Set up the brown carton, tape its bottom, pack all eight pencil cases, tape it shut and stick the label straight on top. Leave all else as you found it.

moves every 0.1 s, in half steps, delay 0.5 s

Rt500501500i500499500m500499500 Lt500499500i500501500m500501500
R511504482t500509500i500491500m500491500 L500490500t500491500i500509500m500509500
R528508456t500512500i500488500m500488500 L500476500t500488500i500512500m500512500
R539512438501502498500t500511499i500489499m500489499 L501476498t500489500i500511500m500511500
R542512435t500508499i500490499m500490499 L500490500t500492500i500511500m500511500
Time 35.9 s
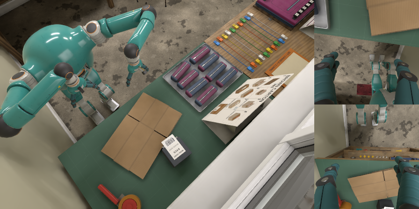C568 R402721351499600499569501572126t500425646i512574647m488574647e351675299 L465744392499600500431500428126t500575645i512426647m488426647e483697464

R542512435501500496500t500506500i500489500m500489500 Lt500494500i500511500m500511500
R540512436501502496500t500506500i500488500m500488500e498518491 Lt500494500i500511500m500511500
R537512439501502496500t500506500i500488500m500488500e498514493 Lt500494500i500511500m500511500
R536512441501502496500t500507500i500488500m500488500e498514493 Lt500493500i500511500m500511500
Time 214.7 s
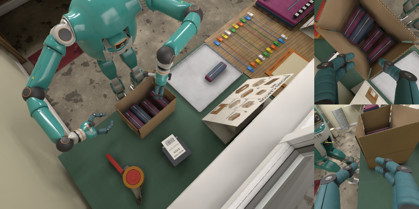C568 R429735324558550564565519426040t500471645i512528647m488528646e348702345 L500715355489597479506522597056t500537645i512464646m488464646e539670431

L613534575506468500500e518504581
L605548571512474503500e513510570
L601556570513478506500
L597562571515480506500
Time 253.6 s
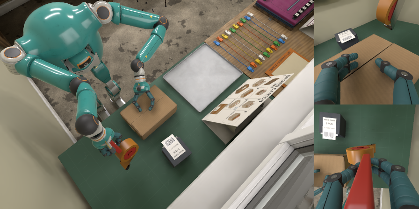C568 R449708284518597486431503428016t500482645i512516646m488516646e409691348 L478744342516549414402518493039t500529645i512472646m488473646e500711460

R498496499e481470501 L500514500e481490501
R500496500e487482501 L502512501t500503501e488494499
Re496494501 Lm500500501
R501498498 Lm500499500
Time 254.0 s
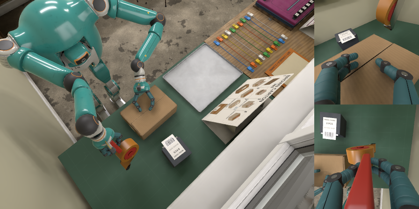C568 R449708284518597487431503428016t500483645i512516646m488516646e405684350 L478743342516549414402519493039t500529645i512472646m488473646e496706461

hold
Lt500503501
L502512501
hold
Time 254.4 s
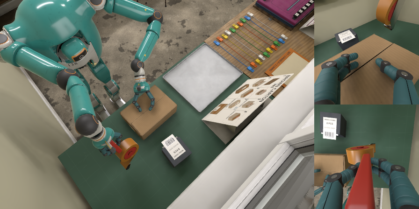C568 R449708284518597487431503428016t500483645i512516646m488516646e400678350 L478743342516549415402518493039t500530646i512472646m488473646e492702462

Re495508495
Re490516485
Re485520479
Re485518479
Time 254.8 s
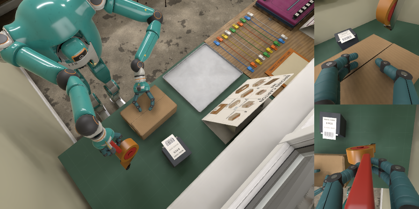C568 R449708284518597487431503428016t500483645i512516646m488516646e400678350 L477744342515550414402518493039t500529646i512472646m488472646e492702462

Re485516479 Lt500504501
Re483514479
R500496500501500498500m500488496e483514479
R500496500e486510482 Lm500500501
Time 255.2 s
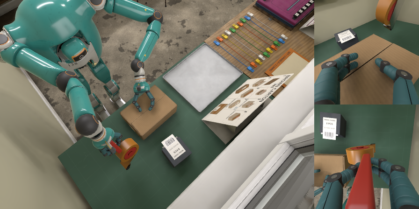C568 R449708284518597487431503428016t500483645i512516646m488516646e399680349 L477744342515549414402518493039t500529646i512472646m488472646e492703462

Re492504490
hold
hold
hold
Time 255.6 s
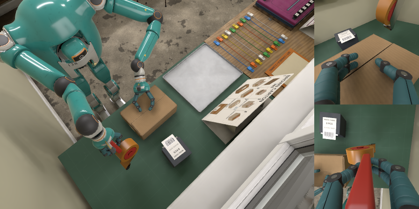C568 R449708284518597486431503428016t500483645i512516646m488516646e396683344 L477743342515550414402518493039t500529646i512472646m488472646e492702462

hold
R502492499 Lt500504500m500499500
R507484496e497486489
R510476492e493476480
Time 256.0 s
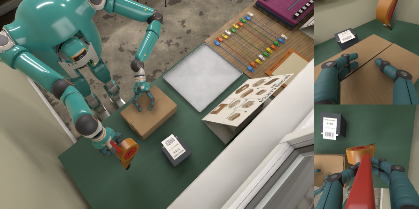C568 R449708284518597487431503428016t500483645i512516646m488516646e394685342 L478743342516550415402518493039t500529646i512472646m488473647e492702462

R513468491501498498500e492464475
R517460492e490452475 Lt500504501
R520456493501496498500e489444472
R520456495e486438474
R517464498500496500500e487442480
